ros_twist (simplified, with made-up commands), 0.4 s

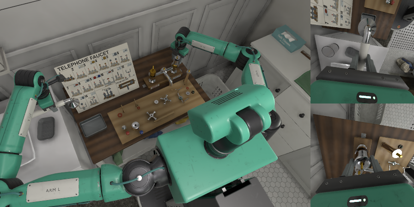R 704 -243 157, -1 0 -100, -90 -43 0, 50. L 506 498 343, 0 0 -100, -99 -13 0, 23. Base. Camera -6 270 1141, 41 -23 -88, -38 -92 7

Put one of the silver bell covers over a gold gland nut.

right_twist: {linear: {x: 0.001, y: 0.000, z: -0.058}, angular: {x: 0.00, y: 0.00, z: 0.00}}
right_gripper: {position: 0.040}
left_twist: {linear: {x: 0.000, y: 0.000, z: 0.000}, angular: {x: 0.00, y: 0.00, z: 0.00}}
left_gripper: {position: 0.000}
cmd_vel: {linear: {x: 0.000, y: 0.000}, angular: {z: 0.000}}
